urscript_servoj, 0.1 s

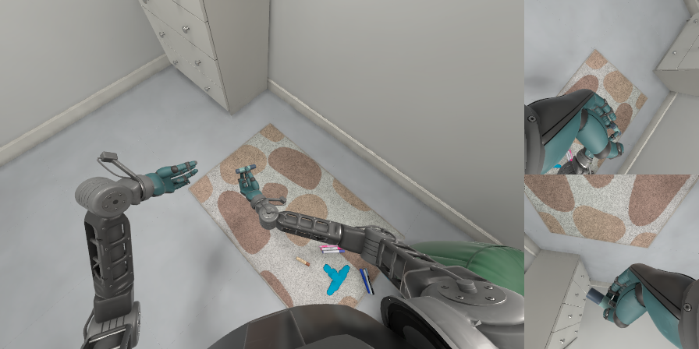R joints 10 24 -62 99 -54 -43 -76, 504 -21 485, 95 6 31, 27 38 -88, 14, tips 15 33 123, 23 62 125, 6 62 125, -10 44 56. L joints 8 27 -6 127 54 -90 133, 482 139 661, 33 -91 -25, -18 -32 93, 44, tips 15 -18 125, 24 -76 125, 6 -76 125, -10 -40 66. Torso joints 21. Base. Head -15 69. Camera 214 -14 1159, 35 -9 -93, -26 -97 0
servoj([0.1735, 0.4113, -1.0768, 1.7259, -0.9349, -0.7500, -1.3280]) # right
rq_move(219) # right
set_thumb([0.015, 0.033, 0.123]) # right
set_index([0.023, 0.062, 0.125]) # right
set_middle([0.006, 0.062, 0.125]) # right
set_ring([-0.010, 0.044, 0.056]) # right
servoj([0.1429, 0.4658, -0.1088, 2.2137, 0.9373, -1.5786, 2.3137]) # left
rq_move(139) # left
set_thumb([0.015, -0.018, 0.125]) # left
set_index([0.024, -0.076, 0.125]) # left
set_middle([0.006, -0.076, 0.125]) # left
set_ring([-0.010, -0.040, 0.066]) # left
set_torso([0.021])
set_base([0.000, 0.000, 0.0000])
set_head([-0.2631, 1.1999])

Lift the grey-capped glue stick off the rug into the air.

servoj([0.1949, 0.3925, -1.0653, 1.7345, -1.1467, -0.7402, -1.2320]) # right
rq_move(255) # right
set_thumb([0.017, 0.064, 0.109]) # right
set_index([0.021, 0.045, 0.118]) # right
set_middle([0.005, 0.046, 0.117]) # right
servoj([0.1743, 0.4327, -0.1661, 2.1834, 0.8944, -1.5613, 2.3312]) # left
set_thumb([0.015, -0.017, 0.125]) # left
set_middle([0.007, -0.077, 0.125]) # left
set_base([0.000, 0.000, 0.0003])
